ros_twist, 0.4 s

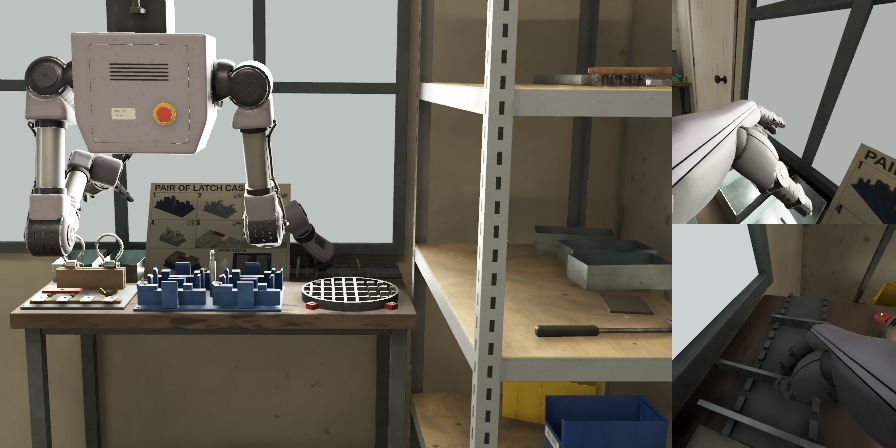R 542 -377 27, 57 18 -80, 0 -98 -22, 0, tips 15 40 123, 21 54 125, 5 54 125, -11 40 62, -27 38 56. L 450 199 256, 75 -25 -61, -46 -86 -22, 96, tips 15 12 123, 26 -105 124, 5 -106 125, -16 -106 122, -40 -102 103. Base. Camera -1845 -381 589, 98 -2 -18, -2 -100 1

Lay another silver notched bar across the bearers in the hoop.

right_twist: {linear: {x: -0.005, y: -0.003, z: 0.005}, angular: {x: 0.00, y: 0.00, z: 0.00}}
right_gripper: {position: 0.000}
right_thumb: {thumb_x: 0.000, thumb_y: 0.000, thumb_z: 0.000}
right_index: {index_x: 0.000, index_y: 0.000, index_z: 0.000}
right_middle: {middle_x: 0.000, middle_y: 0.000, middle_z: 0.000}
right_ring: {ring_x: 0.000, ring_y: 0.003, ring_z: -0.009}
right_little: {little_x: 0.000, little_y: 0.002, little_z: -0.006}
left_twist: {linear: {x: 0.000, y: 0.000, z: 0.000}, angular: {x: 0.00, y: 0.00, z: 0.00}}
left_gripper: {position: 0.096}
left_thumb: {thumb_x: 0.000, thumb_y: 0.000, thumb_z: 0.000}
left_index: {index_x: 0.000, index_y: 0.000, index_z: 0.000}
left_middle: {middle_x: 0.000, middle_y: 0.000, middle_z: 0.000}
left_ring: {ring_x: 0.000, ring_y: 0.000, ring_z: 0.000}
left_little: {little_x: 0.000, little_y: 0.000, little_z: 0.000}
cmd_vel: {linear: {x: 0.000, y: 0.000}, angular: {z: 0.000}}
